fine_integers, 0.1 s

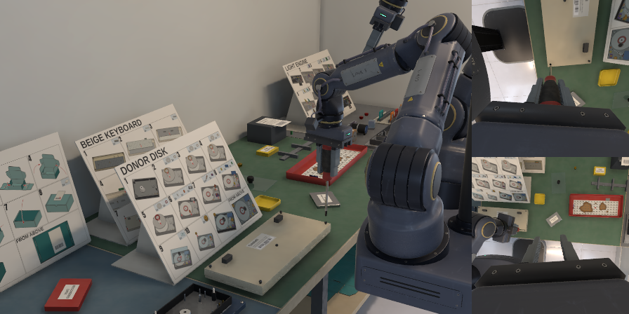R 326 -327 463, 39 5 -92, 15 -99 1, 38. L 349 -130 187, 0 0 -100, 98 -19 0, 29. Base. Camera -235 1229 754, 50 -80 -34, -85 -53 -2
32581,-32669,46294,-30472,-2304,-6235,3842,34935,-13038,18668,-24189,-20021,-33,2881,0,0,0

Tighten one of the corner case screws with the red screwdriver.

32578,-32683,46279,-30471,-2302,-6228,3842,34963,-12997,18113,-24209,-19999,-41,0,2,-23,-2
